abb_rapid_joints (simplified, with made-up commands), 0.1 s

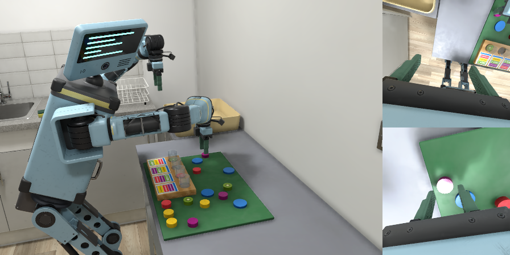R joints 119 5 -102 68 98 -81 59, 564 1 52, -1 0 -100, 5 -100 0, 47. L joints 145 47 -82 111 -60 109 -110, 398 216 327, 0 0 -100, 0 -100 0, 100. Torso joints 414. Base. Camera 170 -1415 717, 22 91 -35, 97 -25 -4
T_ROB_R: MoveAbsJ [118.8,5.0,-102.0,67.6,97.8,-80.7,58.7], v10, fine, tool0;
T_ROB_R: g_MoveTo 47.4;
T_ROB_L: MoveAbsJ [145.1,47.2,-82.4,110.7,-59.7,108.8,-109.8], v10, fine, tool0;
T_ROB_L: g_MoveTo 100.0;
Set_torso [414.5];
Set_base [0.0,0.0,0.0];

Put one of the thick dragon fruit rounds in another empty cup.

T_ROB_R: MoveAbsJ [118.0,4.2,-102.0,65.6,97.2,-80.2,57.6], v80, fine, tool0;
Set_base [-0.1,0.1,0.0];
